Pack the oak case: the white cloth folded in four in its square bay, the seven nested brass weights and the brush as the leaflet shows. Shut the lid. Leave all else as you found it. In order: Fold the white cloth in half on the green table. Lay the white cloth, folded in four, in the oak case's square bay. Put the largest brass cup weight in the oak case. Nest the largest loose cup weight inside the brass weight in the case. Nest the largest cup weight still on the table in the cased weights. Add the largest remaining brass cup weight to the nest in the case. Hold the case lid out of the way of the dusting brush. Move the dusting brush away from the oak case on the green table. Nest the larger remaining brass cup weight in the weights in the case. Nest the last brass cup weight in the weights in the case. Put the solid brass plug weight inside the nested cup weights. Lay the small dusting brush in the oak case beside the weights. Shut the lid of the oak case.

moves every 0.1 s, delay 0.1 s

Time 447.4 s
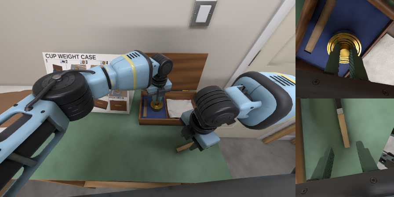C547 R537601288500600500536500407043e614540288 L512607342499600500596500529017e451545295

hold
hold
hold
R500500500500500500492 L500501500500500500518
hold
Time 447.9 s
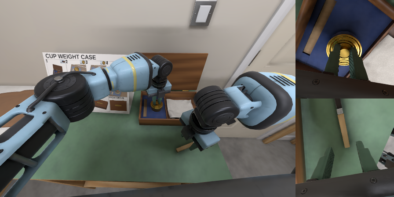C547 R537601288500600501536501407043e614540288 L512608342500600500596500529017e451546295

hold
hold
L501495500
L501484500
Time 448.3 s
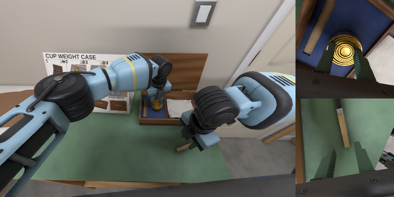C547 R537601288500600501536501407035e614540289 L512608342500600500596500529035e451546295

R501502500 L495474497e492482502
R502506500 L485469493
R503510501500501500500 L473473488500499500500
R504512502 L462484482500497500500
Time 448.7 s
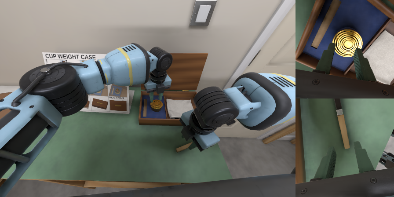C547 R538603288500600500536500407035e614541288 L509599341499600501596500529035e446540296

R505513502499501500500 L455492478500497500500e444491498
R505514502499501500500 L453494477499498500500e445493494
R505513502500501500500 L454493477499497500500e447495490
R504512501500501500500 L454494477499497500500e448495486
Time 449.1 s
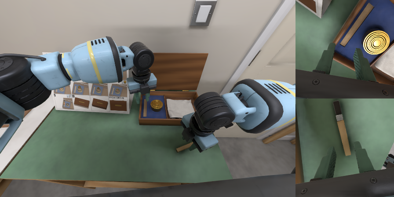C547 R540608289500600500535500406035e616544287 L491593332500600501595500532035e423536295

R503510501500501500500 L454494477499497500500e450496483
R502508501 L454494477499497500500e452496480
R502507500 L454494477499498500500e456495478
R501507500 L454494477499498500500
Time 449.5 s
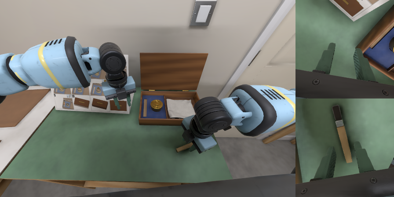C547 R541613289500600500534500406035e617547286 L471590322500600501593500536035e402534288

R501508500 L454494477499497500500
R501508500 L454494478499497500500
R500508500 L460495480499498501500
R500508500 L469496484500498501500
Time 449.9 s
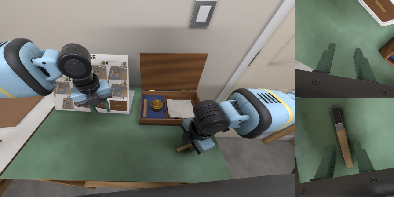C547 R542616290500600500534500406035e617549285 L452588312501600500592499540035e383533276

R500505500 L480497490
R500502500 L491499496
L498500499499500500500
hold
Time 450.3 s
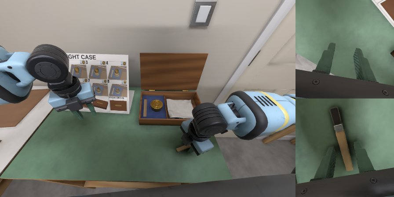C547 R542618290500600500534500406035e617550286 L442586308500600501591500541035e375534268

hold
R500500500500500500466
hold
hold
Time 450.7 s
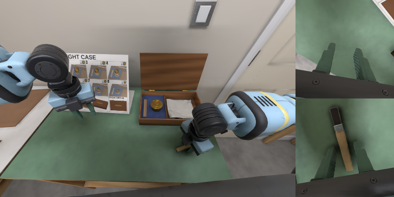C547 R542618289500600500534500406026e617550285 L442586308500600500591500542035e375534268

hold
hold
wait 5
R500494500
R500485500
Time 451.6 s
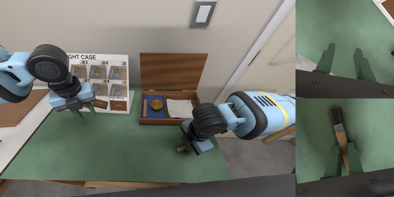C547 R542618289500600500534500406013e617550285 L442586308500600500591500542035e375534268

R500473501
R499462501e499476501
R493462506500498500500
R486471514500493500500
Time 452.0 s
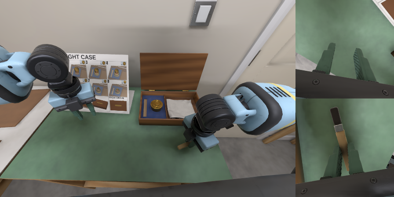C547 R541607290500600500534500406013e618544285 L442586308500600500591500542035e375534268

R479483521500486500500
R475494526500479499500
R472500529500474499500
R468501533500473500500
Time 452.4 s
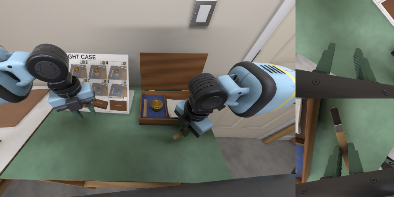C547 R533599298500600500552500414013e609539292 L442586308500600500591500542035e375534268

R466501535500473501500
R465502535501473501500
R465502535501473500500e462499515
R466501535501474500500e461498513
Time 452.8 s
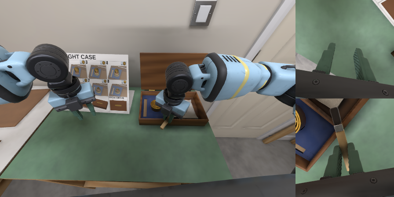C547 R519599313500600499582500442013e594540300 L442586308500600500591500542035e375534268

R466501535501474500500e461500511
R467502535501474500500
R471501531501477500500
R477500524501482501500
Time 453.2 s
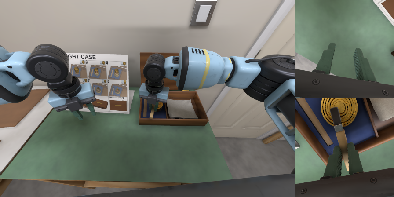C547 R504600328501600500598499478013e577540305 L442586308500600500591500542035e375534268

R485501515500488501500
R494501507500495500500
hold
R501500500501500500500
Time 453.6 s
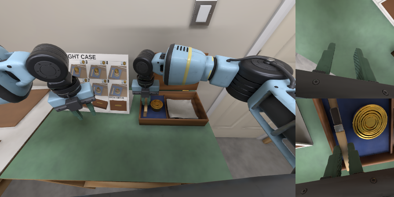C547 R497600335500600499600500497013e568541306 L442586308500600500591500542035e375534268

hold
hold
R498509505
R497518509
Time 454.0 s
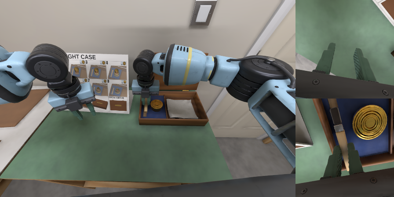C547 R498600335500600500600500497013e568541306 L442586308500600500591500542035e375534268

R497521509
R497518507
R498516503
R500513501500499500500
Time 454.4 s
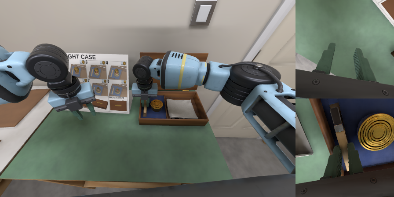C547 R496608338500600500600500497013e565546306 L442586308500600500591500542035e375534268

R500510500e498502500
R500508500
R500504500
hold
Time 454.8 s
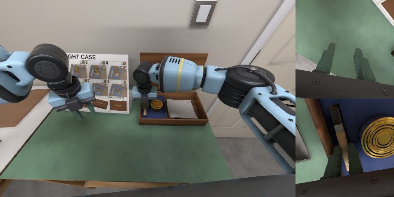C547 R496613339500600500600500498013e565548306 L442586308500600500591500542035e375534268

hold
hold
hold
R500500500500500500510
R500500500500500500505
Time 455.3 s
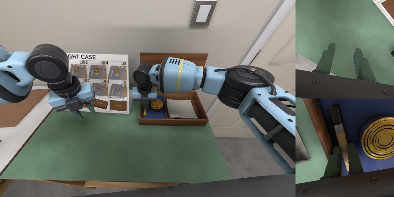C547 R496613339500600500600500498013e565548306 L442586308500600500591500542035e375534268

hold
hold
hold
hold
R500494500
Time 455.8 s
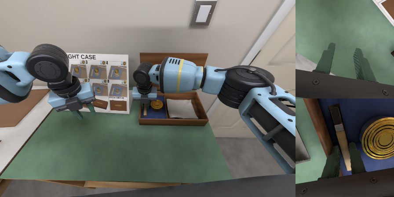C547 R496613339500600500600500498018e565548306 L442586308500600500591500542035e375534268

R500483500
R501469500
R502458499
R504456499501496499500e505475499
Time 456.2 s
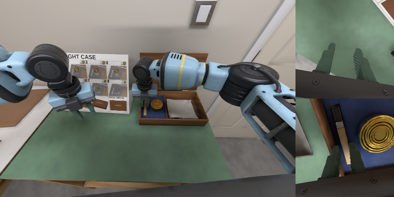C547 R496606339500600500600500498018e565545306 L442586308500600500591500542035e375534268

R506465499503487496500e504476498
R508474499505479494500e504481498
R508478499506474493500e504483498
R509477499506473493500e507482497
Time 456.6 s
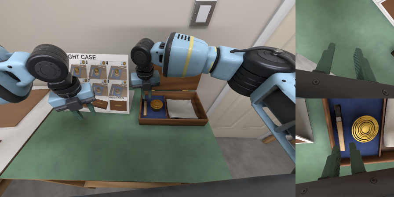C547 R499591338504600505599495515018e567535306 L442586308500600500591500542035e375534268

R510476498506472493500
R511474499507472493500
R510475500507472492500
R510475503507473492500
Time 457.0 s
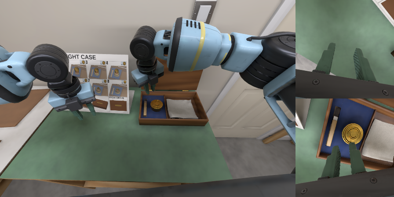C547 R503580338509598518583482553018e571527304 L442586308500600500591500542035e375534268

R509476505507473493500
R509474509506473493500e511483494
R509473513506473493500e512482493
R509470522506476493500e509486494
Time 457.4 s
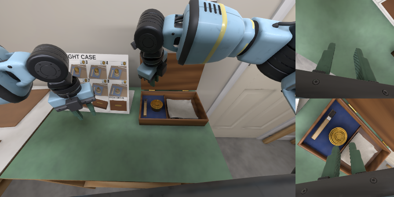C547 R507569340510594532552468579018e576521302 L442586308500600500591500542035e375534268

R510468533505479494500e506490496 Le499498500
R509469541504481495500e501492497
R509469544505483496500
R507476540504486496500
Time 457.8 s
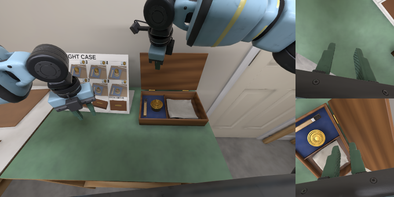C547 R511556353505591542521458588018e578516300 L442586308500600500591500542035e375533268

R505481533503489497500
R503488521502492498500
R501494509
hold
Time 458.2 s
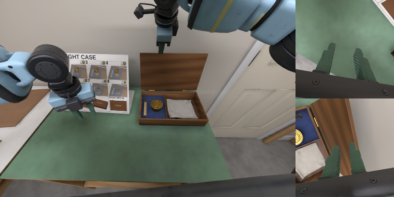C547 R514547367501589546503454589018e575515300 L442587308500600500591500542035e375533268

hold
hold
hold
R501501500500500500532
hold
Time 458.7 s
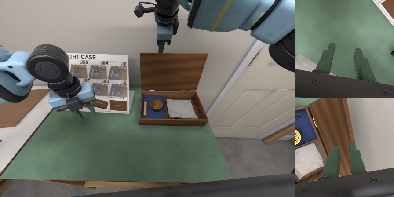C547 R514547368501588547503453588018e575515300 L442586308500600500591500542035e375533268

R500500500
hold
R499501501
R499509507
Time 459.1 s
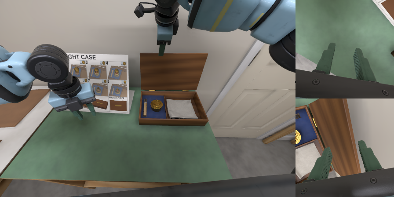C547 R514547368501588547503453588050e575515300 L442586308500600500591500542035e375533268

R499517514
R500521516
R500521515501499500500
R500520513
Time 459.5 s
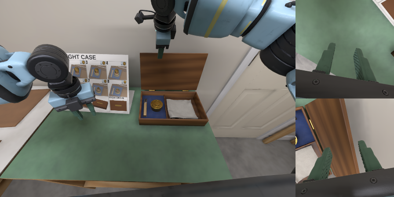C547 R514553372501589546503454589050e573518302 L442586308500600500591500542035e375533268

R500518511e497507502
R500515508
R500510503
R500504491501500500500
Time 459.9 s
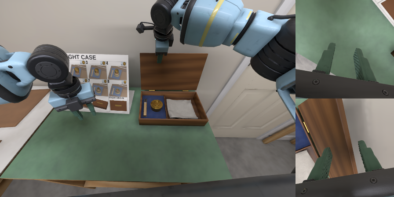C547 R514561377501588547502453588050e572522303 L442587308500600500591500542035e375533268

R500499479503500500500
R500497471505500500500
R499499467505500500500
R499502463505500500500e519494494
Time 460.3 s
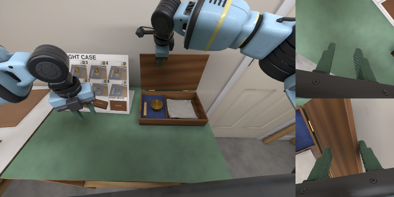C547 R513561370501586551502449586050e578522302 L442587308500600500591500542035e375533268

R499504459505500500500e519493493
R499508457505500500500e516495494
R499511458506500500500
R500517460506500499500
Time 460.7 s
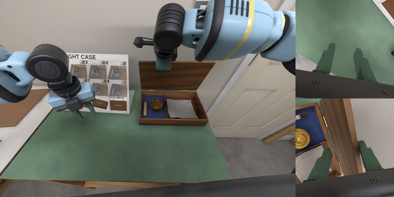C547 R513563352501581558502442581050e586519299 L442586308500600500591500542035e375533268

R499520463507500499500
R499525466507500500500
R499529469507500500500
R499533473506500500500e491511506
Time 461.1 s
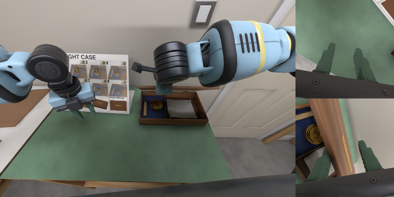C547 R513571336501574567502433574050e588521299 L442586308500600500591500542035e375533268

R499535477505500500500e488515507 Le500501500
R499534482505500500500e487518507
R500531485505500500500
R500527489504500500500
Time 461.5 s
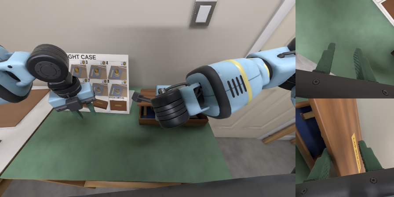C547 R512586326501568573502427568050e584528302 L442587308500600500591500542035e375533269

R500523492502500499500
R500518494502500499500
R500516495502500500500
R500513495
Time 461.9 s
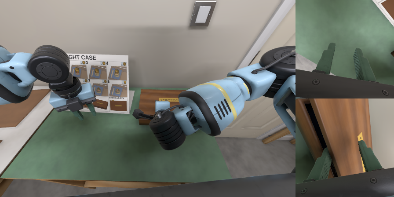C547 R512597322502564576501424564050e580536304 L442587308500600500591500542035e375533269

R500510496
R500508496
R500506497
R500504498
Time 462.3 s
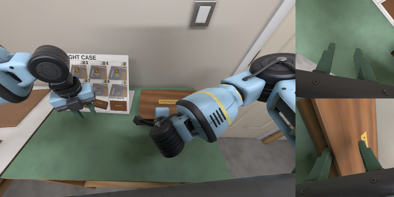C547 R512602320502564577501423564050e578540305 L442587308500600500591500542035e375533269

R500502499
R500502499
hold
R500502500
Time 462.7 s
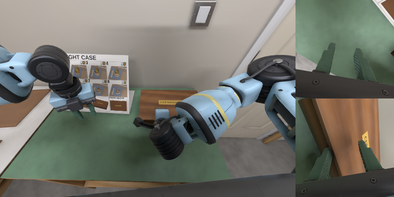C547 R512603320502564577501423564050e578541305 L442587308500600500591500542035e375533269

R500502500
R500503499
hold
R500502500
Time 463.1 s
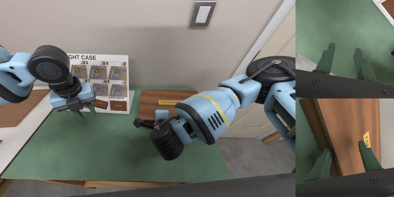C547 R512604319502564577501423564050e577542305 L442587308500600500591500542035e375534269

R500502500
hold
hold
hold
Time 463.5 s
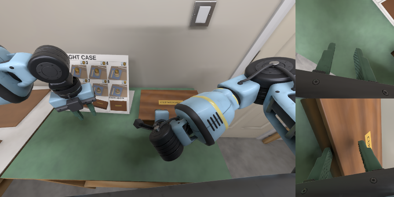C547 R512605319502564577501423564050e577542305 L442587308500600500591500542035e375534269

R500499488e494498502
R500497477499500500500
R501493475497501501500
R502489480495502501500
